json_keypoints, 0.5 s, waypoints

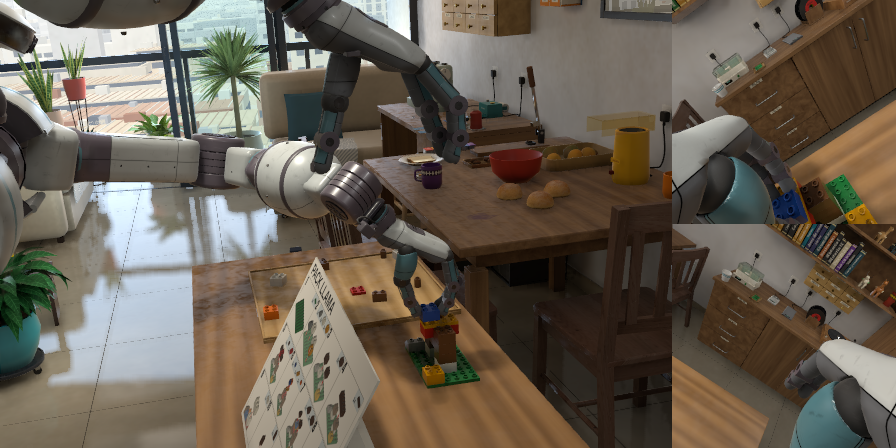R 602 -348 503, 0 0 -100, 100 0 0, 119, tips 21 -14 152, 30 130 154, 6 130 155. L 772 55 122, 3 -1 -100, -100 3 -3, 26, tips 22 -35 153, 34 -81 155, 9 -81 154. Base. Camera 391 -1149 684, 17 94 -30, 98 -21 -7
{"right": {"points": [602.1, -347.7, 622.6, 532.3, -347.8, 502.8, 671.3, -347.7, 502.4], "thumb": [21.3, -13.6, 151.9], "index": [29.9, 129.6, 153.6], "middle": [5.7, 130.3, 154.5]}, "left": {"points": [769.0, 55.6, 242.4, 749.6, 55.6, 121.8, 795.2, 54.1, 123.1], "thumb": [22.0, -35.0, 152.9], "index": [33.6, -80.9, 154.6], "middle": [9.5, -81.2, 154.2]}, "base": [0.0, 0.0, 0.000]}

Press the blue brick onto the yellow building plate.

{"right": {"points": [602.3, -348.3, 621.9, 532.8, -348.4, 501.9, 671.8, -348.3, 501.9]}, "left": {"points": [773.3, 56.8, 230.4, 761.3, 56.5, 110.0, 792.2, 55.4, 110.9], "thumb": [25.2, -61.1, 144.8], "index": [31.7, -67.0, 150.6], "middle": [8.7, -69.6, 150.1]}, "base": [-0.3, 0.4, 0.000]}
